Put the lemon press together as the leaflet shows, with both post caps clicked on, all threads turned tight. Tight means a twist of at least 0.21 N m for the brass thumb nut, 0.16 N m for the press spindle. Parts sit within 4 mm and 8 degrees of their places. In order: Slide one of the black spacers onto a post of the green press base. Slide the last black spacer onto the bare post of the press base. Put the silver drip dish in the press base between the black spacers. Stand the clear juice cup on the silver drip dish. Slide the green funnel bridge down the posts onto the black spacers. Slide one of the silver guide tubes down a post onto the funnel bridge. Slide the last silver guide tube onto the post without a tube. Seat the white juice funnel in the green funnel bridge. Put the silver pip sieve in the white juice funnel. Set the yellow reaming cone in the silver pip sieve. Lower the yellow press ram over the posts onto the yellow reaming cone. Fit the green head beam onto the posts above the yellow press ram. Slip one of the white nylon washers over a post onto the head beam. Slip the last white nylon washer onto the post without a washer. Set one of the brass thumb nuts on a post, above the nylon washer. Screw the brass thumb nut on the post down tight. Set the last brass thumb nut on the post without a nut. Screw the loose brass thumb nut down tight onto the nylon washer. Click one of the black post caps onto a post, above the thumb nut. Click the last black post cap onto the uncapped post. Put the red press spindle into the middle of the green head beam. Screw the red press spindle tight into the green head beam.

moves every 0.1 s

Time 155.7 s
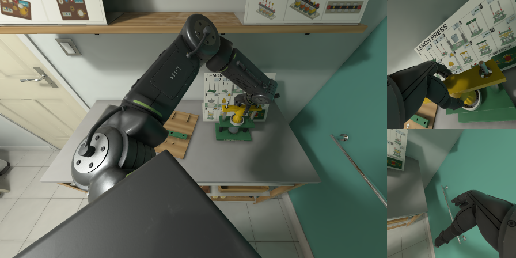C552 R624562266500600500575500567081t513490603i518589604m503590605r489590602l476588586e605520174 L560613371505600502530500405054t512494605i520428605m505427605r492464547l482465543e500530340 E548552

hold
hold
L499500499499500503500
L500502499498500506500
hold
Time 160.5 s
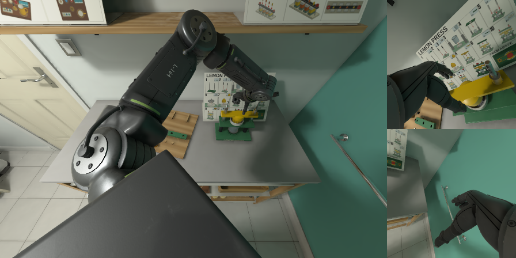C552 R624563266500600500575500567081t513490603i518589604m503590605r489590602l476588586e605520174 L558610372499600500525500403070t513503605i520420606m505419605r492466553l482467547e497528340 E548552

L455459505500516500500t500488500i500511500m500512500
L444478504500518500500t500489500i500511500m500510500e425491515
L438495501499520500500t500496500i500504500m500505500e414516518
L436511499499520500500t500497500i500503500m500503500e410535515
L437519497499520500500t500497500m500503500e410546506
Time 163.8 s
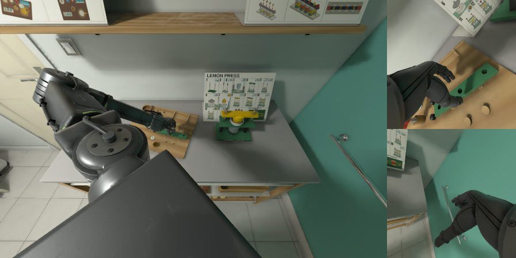C552 R625562266500600500575500567081t513490603i518589604m503590605r489590602l476588586e606520174 L467650365500600500472500404043t513488605i520433606m505433605r492466556l482467550e410552324 E548552

L500515499
L500515499
L499513499t500496500i500503500m500503500
L500510498t500491500i500509500m500508500
L499506499t500488500i500512500m500512500
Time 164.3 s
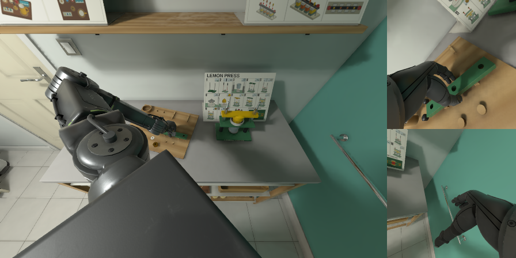C552 R625562266500600500575500567081t513490603i518589604m503590605r489590602l476588586e606520174 L467656365500600500472500404032t513483605i520439606m505438605r492466556l482467550e414554328 E548552

L500503499t500495499i500502499m500502499
Lt501488497i499504498m500503498r500500498l500500498
Lt502479493i499508497m500506497
Lt502475492i499512497m499511497r500500497l501500498
Lt502477492i499513497l501499498
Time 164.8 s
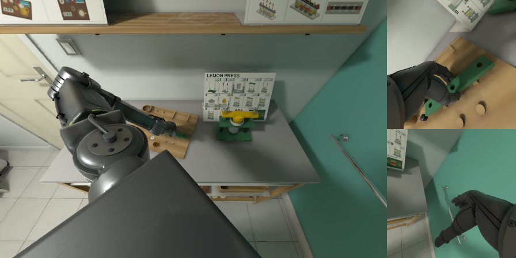C552 R625562266500600500575500567081t513490603i518589604m503590605r489590602l476588586e606520174 L467656365500600500472500404025t513478604i520441605m505441604r492466553l482467548e415554329 E548552

L500497499t502477492i498514496m499512496r500500498
L502486501r500500498l500500498
L505472506500499499500r500500498l500500498
L515459515501498499500t502476492i499513497m500511496r500500498
L524453523501498500500
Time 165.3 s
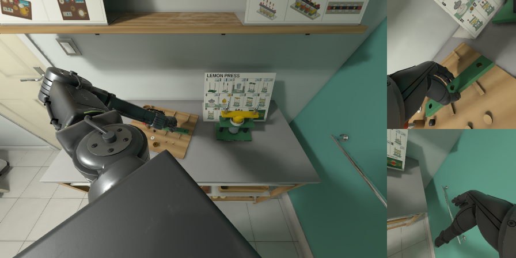C552 R625562266500600500575500567081t513490603i518589604m503590605r489590602l476588586e606520174 L469649368500600500473500404024t513478604i519441605m505441604r492466550l482466545e412553326 E548552

L533452529500497500500r500500498l500500498
L539453530500497500500
L543454529500497500500
L544455526500496500500
L547456523500496500500r500499499l500499499
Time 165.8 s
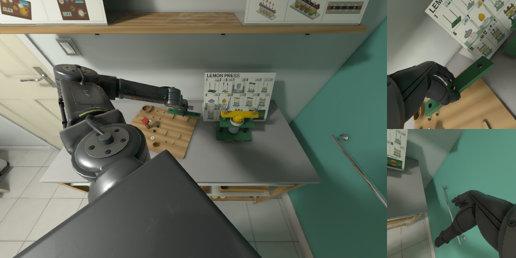C552 R625562266500600500575500567081t513490603i518589604m503590605r489590602l476588586e606520174 L488627382500600500479500402024t512478604i519441605m505441604r492466548l482466543e417552331 E548552

L549457520501496500500
L551459516501496500500
L553460512501496500500
L555461508500495500500r499499499
Re500499501 L557462504500495500500e550491523
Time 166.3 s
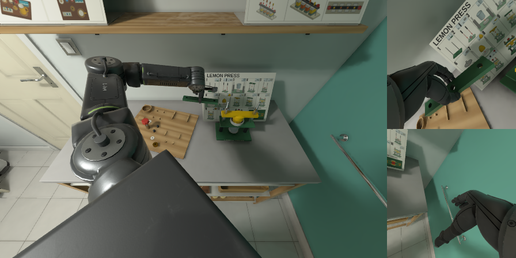C552 R624562266500600500575500567081t513490603i518589604m503590605r489590602l476588586e606520174 L511609388500600500485500401024t512478604i519441605m505441604r492465547l482465543e434552342 E548552

L558464499501496500500e553489520
Re500499502 L559466494501496500500e555484517
L559469488501496500500e559478513
L560472483501496499500e560470508
L559475478501496499500e561464502
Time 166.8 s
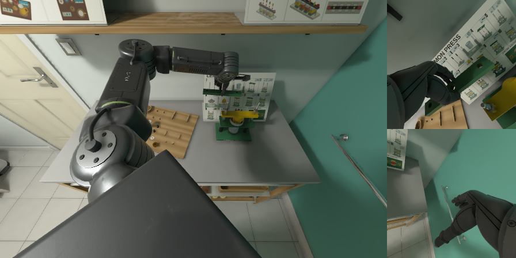C552 R624562266500600500575500567081t513490603i518589604m503590605r489590602l476588586e605520174 L535597385500600500491500400024t512478604i519441605m505441604r491465547l482465543e458544349 E548552

L558479473e563462496
L554485469500497500500e562463490
L549493467500497500500e559468486
L535503474e546478487
L520510483e531487490
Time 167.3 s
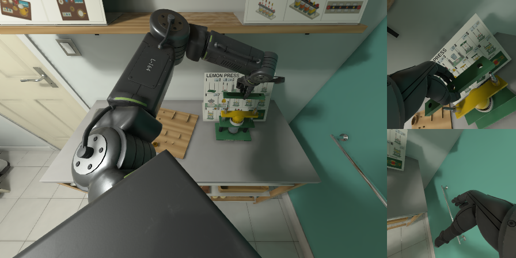C552 R624563266500600500575500567081t513490603i518589604m503590605r489590602l476588586e605520174 L559593373500600500496500400024t512478604i519441605m505441604r491465547l482465543e483529346 E548552

L507510492e518494494
Le508500498
hold
hold
hold
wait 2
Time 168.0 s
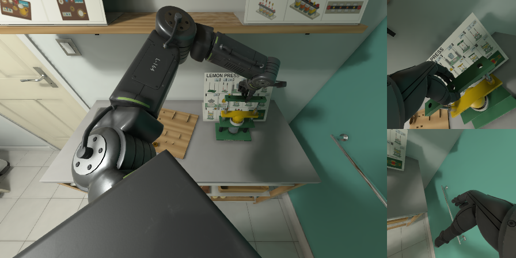C552 R624562266500600500575500567081t513490603i518589604m503590605r489590602l476588586e605520174 L560596371500600500496500400024t512478604i519441605m505441604r491465547l482465543e486527344 E548552

L498499499
hold
hold
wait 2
L499500499501499499500
L499501498
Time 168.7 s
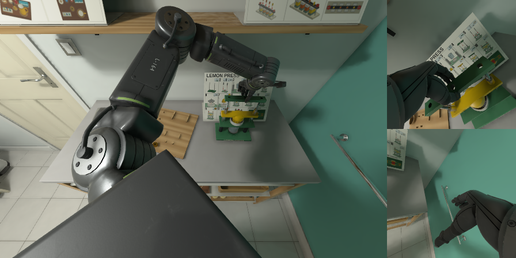C552 R624562266500600500575500567081t513490603i518589604m503590605r489590602l476588586e605520174 L560596371501600500496500400024t512478604i519441605m505441604r491465547l482465543e486527344 E548552

L498503498
L498504498
L499505499
L499506499
L499506499
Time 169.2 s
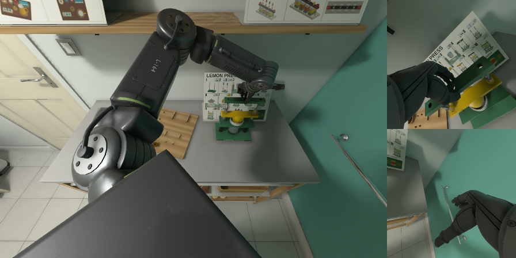C552 R624562266500600500575500567081t513490603i518589604m503590605r489590602l476588586e605520174 L560598371501600501497501400024t512478604i519441605m505441604r491465547l482465543e487529344 E548552

L499506499
L499506499
L499505499
L498505499
L498505500
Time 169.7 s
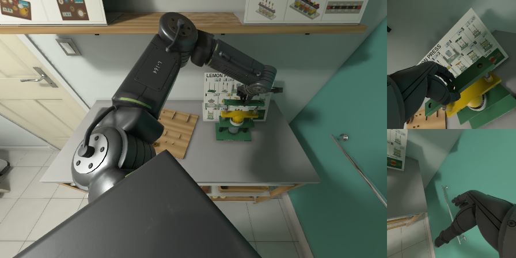C552 R624562266500600500575500567081t513490603i518589604m503590605r489590602l476588586e605520174 L560601371501600501497501400024t512478604i519441605m505441604r491465547l482465543e487530345 E548552

L499506500
L499506499m500512495r500499500
L499506499
L499505499e504501499
L499505499
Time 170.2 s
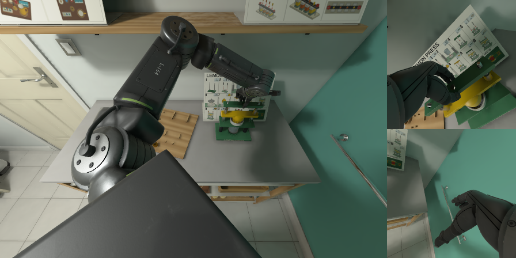C552 R624562266500600500575500567081t513490603i518589604m503590605r489590602l476588586e605520174 L560605371501600501497501400024t512479604i520442605m505441604r491464547l482465543e488532345 E548552

L499505499
L498506499
L499506499
L499506499
L499505500
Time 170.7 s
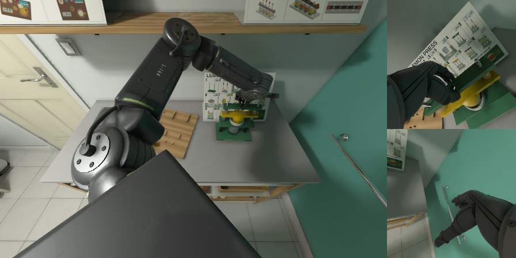C552 R624562266500600500575500567081t513490603i518589604m503590605r489590602l476588586e605520174 L560608371501600501497501400024t512479604i520442605m505441604r491464547l482465543e489533345 E548552

hold
hold
L499499499
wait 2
L499501499500500499500
L499504499
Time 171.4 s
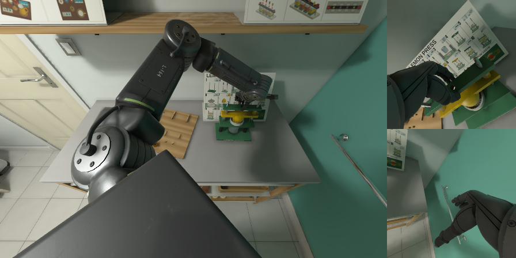C552 R624562266500600500575500567081t513490603i518589604m503590605r489590602l476588586e605520174 L560609371501600501497501400024t512479604i520442605m505441604r491464547l482465543e489534345 E548552

L499504499
L498503499500500499500
hold
hold
hold
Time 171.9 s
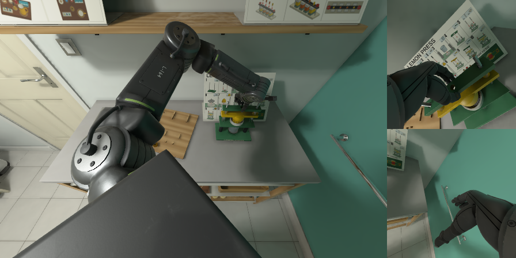C552 R624562266500600500575500567081t513490603i518589604m503590605r489590602l476588586e605520174 L560610371502600501497501400024t512479604i520442605m505441604r491464547l482465543e489534345 E548552

hold
Lt501488497i499507499m500506498
L499498499t499500500i500501500m500501500
Lt500501500i500499500m500499500
Lt500501500i500498500m500498500
Lt500501500i500498500m500498500
L499497500t500502500i500497500m500497500
